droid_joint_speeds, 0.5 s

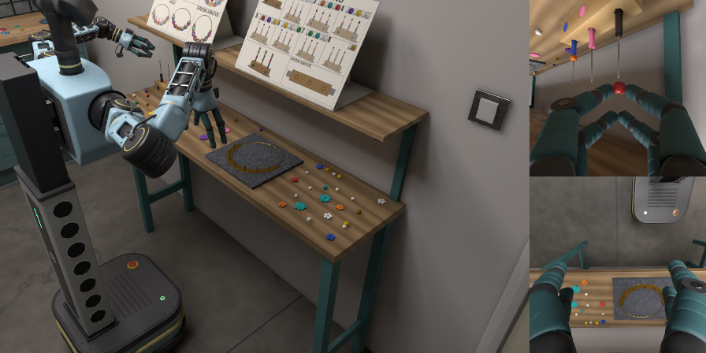R joints 66 110 -29 136 124 -109 -54, 251 -350 1072, 0 0 -100, 0 100 0, 112, tips 19 -66 131, 19 66 131, -19 66 131, -19 -66 131. L joints 74 82 -76 65 -32 60 14, 565 498 994, 68 -57 -47, 64 77 0, 10, tips 18 15 130, 19 -12 131, -19 -8 130, -19 8 130. Torso joints 636. Base. Camera -361 -1273 1706, 55 60 -58, 74 -67 1

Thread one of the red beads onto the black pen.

[0.01, 0.01, 0.00, 0.01, 0.01, 0.00, -0.01, 0.00, 0.000, 0.000, 0.000, 0.000, 0.000, 0.000, 0.000, 0.000, 0.000, 0.000, 0.000, 0.000, 0.08, -0.31, 0.04, -0.39, -0.12, 0.11, -0.02, 1.00, 0.000, 0.000, 0.000, 0.000, 0.000, 0.000, 0.000, 0.002, -0.001, 0.000, -0.002, -0.001, 0.000, 0.000, 0.000, 0.000]
